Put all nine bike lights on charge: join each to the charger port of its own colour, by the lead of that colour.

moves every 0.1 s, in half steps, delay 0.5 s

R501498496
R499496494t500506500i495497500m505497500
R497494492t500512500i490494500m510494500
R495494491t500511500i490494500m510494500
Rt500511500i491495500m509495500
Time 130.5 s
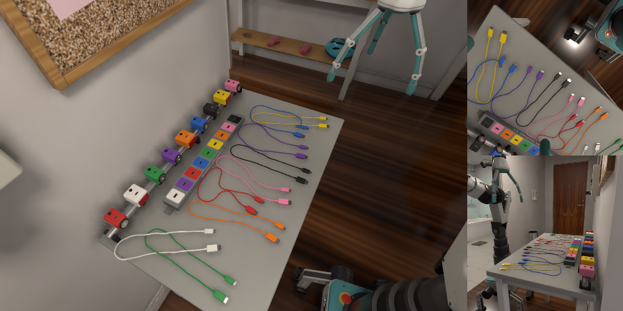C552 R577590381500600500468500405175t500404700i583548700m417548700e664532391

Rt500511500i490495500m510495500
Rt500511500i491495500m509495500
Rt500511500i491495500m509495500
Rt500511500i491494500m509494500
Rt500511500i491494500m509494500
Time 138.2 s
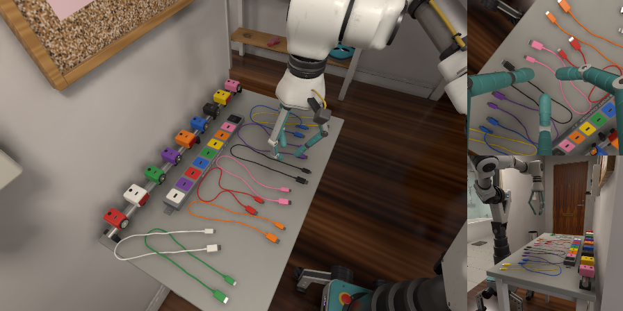C552 R526611341498600498404499528030t500479700i518510700m482510700e589545410

B502502498
B509510488
B521521474
B531530463
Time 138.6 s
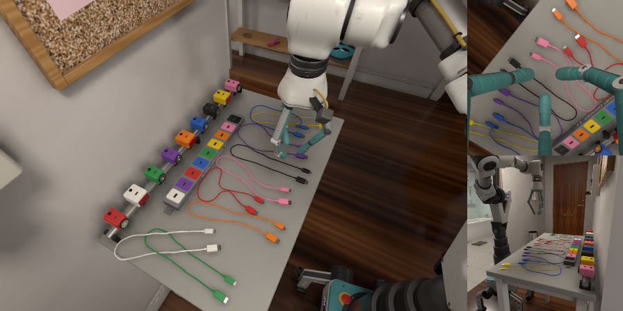C552 R528611341500600500404500528030t500479700i518510700m482510700e588544409

B535535458
B533533459
B526526468
B515513482
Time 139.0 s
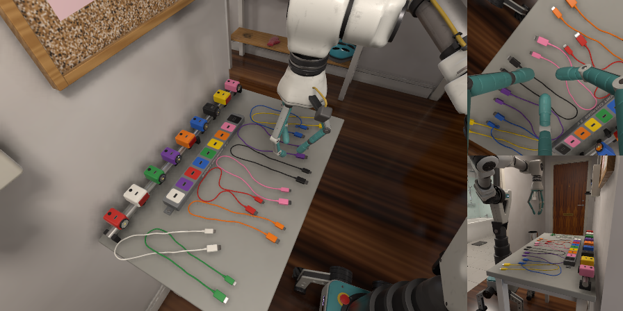C552 R527611343500600500405500530030t500479700i518510700m482510700e588544409

hold
hold
hold
hold
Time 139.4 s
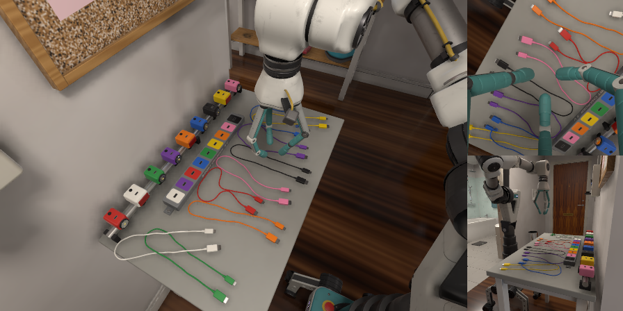C552 R516611341500600501409500541030t500479700i518510700m482510700e585544402

hold
hold
hold
hold
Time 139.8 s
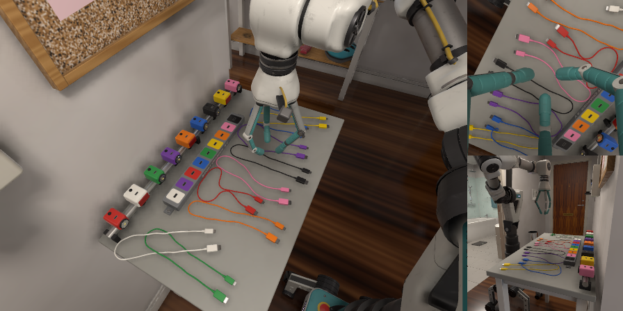C552 R516611344500600500410500543030t500479700i518510700m482510700e587545401

hold
hold
R494504489497502496500
R485512478495502491500
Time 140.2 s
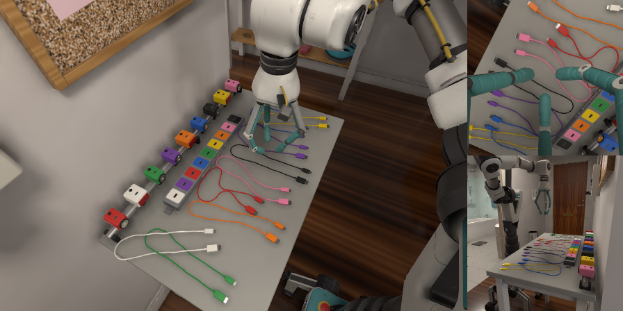C552 R516611344500600500410500543030t500479700i518510700m482510700e586545401

R473528468491504481500
R464544463488506473500
R460558461483508468500
R460566461481510464500
